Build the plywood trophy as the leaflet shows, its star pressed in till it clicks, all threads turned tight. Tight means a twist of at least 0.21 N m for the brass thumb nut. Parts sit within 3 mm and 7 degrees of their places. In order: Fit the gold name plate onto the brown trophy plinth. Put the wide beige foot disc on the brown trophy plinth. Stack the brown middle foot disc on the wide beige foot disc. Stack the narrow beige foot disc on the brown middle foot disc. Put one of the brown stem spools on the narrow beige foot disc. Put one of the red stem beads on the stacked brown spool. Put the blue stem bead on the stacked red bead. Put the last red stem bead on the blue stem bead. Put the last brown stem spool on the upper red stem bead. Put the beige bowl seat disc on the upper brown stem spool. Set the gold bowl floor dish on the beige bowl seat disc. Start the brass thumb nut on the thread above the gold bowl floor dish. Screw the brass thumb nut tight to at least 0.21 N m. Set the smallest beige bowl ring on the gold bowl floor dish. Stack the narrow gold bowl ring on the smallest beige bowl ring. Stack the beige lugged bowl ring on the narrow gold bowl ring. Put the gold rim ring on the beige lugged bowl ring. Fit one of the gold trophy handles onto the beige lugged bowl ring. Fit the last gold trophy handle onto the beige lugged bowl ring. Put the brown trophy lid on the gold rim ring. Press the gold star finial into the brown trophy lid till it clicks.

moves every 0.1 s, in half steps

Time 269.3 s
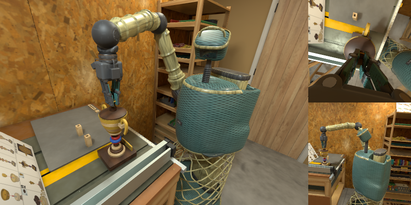C525 R457561378500600500573500568011e501483489

hold
R500500500500500500518
hold
hold
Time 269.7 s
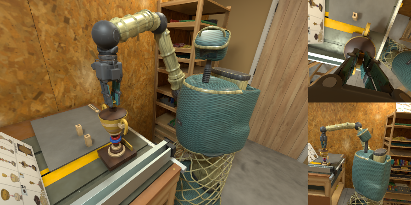C525 R457562378500600500573500568027e501483488

hold
hold
hold
R500488500e495502505
R500470500
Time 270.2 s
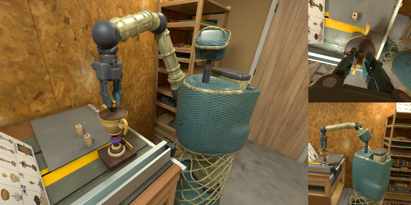C525 R457561378500600500573500568030e501484489

R502442502
R507420506500500500540
R523420528500500500540e524484532
R539434554500500500540e528478557
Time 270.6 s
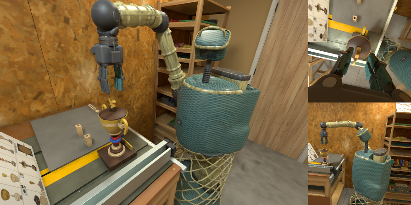C525 R459546380500600500573500568055e505481492

R550456572500500500525e515484581
R552476571e482500592
R537490553e461512575
R519496533e463514547
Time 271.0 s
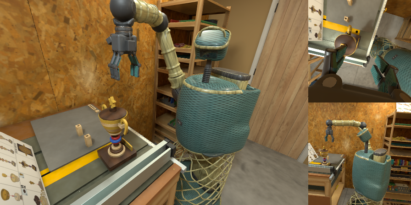C525 R469539395499600499573501568080e503480510

R512500513e475510521
hold
hold
hold
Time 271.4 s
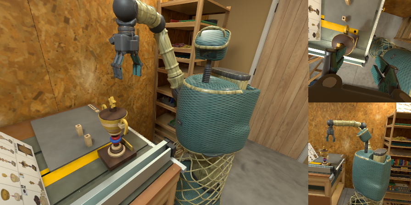C525 R470539396500600499573500568080e500481513

hold
hold
hold
hold
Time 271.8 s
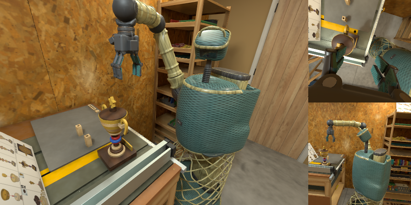C525 R470539396500600500573500568080e500481513

hold
hold
hold
hold
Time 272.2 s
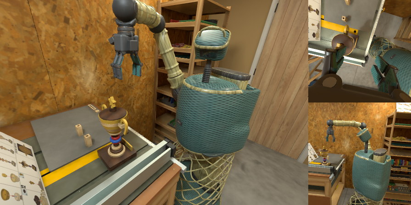C525 R470539396500600500573500568080e500481513

done
